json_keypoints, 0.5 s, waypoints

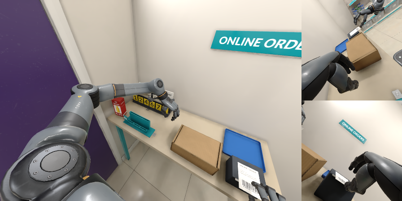R 398 -250 107, 82 -3 -57, 57 -2 82, 36, tips 17 20 124, 26 73 125, 6 73 124, -15 74 121. L 573 165 138, -1 0 -100, -8 100 0, 30, tips 16 -24 123, 26 -70 125, 6 -70 125, -15 -71 121. Base. Camera 125 43 610, 69 40 -60, 50 -87 0
{"right": {"points": [299.3, -245.9, 175.6, 381.7, -249.1, 84.0, 413.9, -250.5, 130.3], "thumb": [16.7, 20.5, 123.7], "index": [25.9, 73.2, 124.6], "middle": [5.6, 73.5, 124.1], "ring": [-15.0, 73.6, 121.3]}, "left": {"points": [573.5, 166.0, 258.0, 570.6, 190.3, 137.8, 574.7, 140.5, 138.1], "thumb": [16.4, -23.6, 123.5], "index": [25.6, -70.0, 124.7], "middle": [5.6, -70.1, 124.7], "ring": [-14.7, -70.8, 121.0]}, "base": [0.0, 0.0, 0.000]}

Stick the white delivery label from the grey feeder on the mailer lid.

{"right": {"points": [308.4, -248.7, 152.6, 393.7, -251.4, 63.9, 424.2, -252.3, 110.8], "thumb": [16.6, 20.7, 123.7], "index": [25.9, 73.8, 124.6], "middle": [5.6, 74.1, 124.2], "ring": [-15.3, 73.5, 121.3]}, "left": {"points": [573.6, 166.0, 257.9, 570.7, 190.6, 137.8, 574.8, 140.2, 138.0], "thumb": [16.2, -23.3, 123.5], "index": [25.9, -69.7, 124.7], "middle": [5.6, -70.5, 124.9], "ring": [-14.8, -70.5, 120.9]}, "base": [0.0, 0.0, -0.001]}
